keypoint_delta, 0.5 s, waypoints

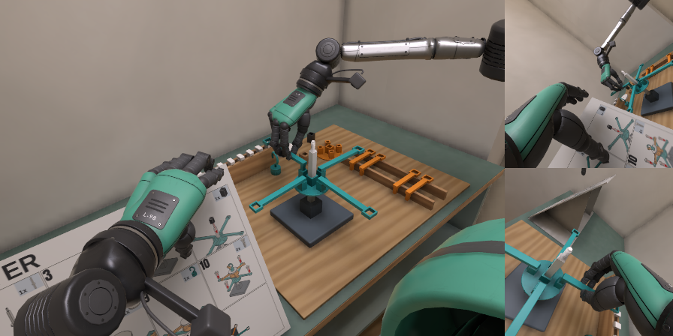R 49 400 623, -8 100 -3, -82 -8 -56, 6, tips 14 35 124, 23 56 125, 6 57 125, -10 42 56, -22 42 51. L -99 298 334, 1 74 67, -38 62 -68, 96, tips 15 12 123, 21 -106 124, 4 -106 125, -13 -107 122, -28 -104 102. Base. Camera 565, -5 57 82, 100 9 0

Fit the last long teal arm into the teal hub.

R500514500496500498506501505t503525489i498487495m499488494r500500500l500500500 B500500500
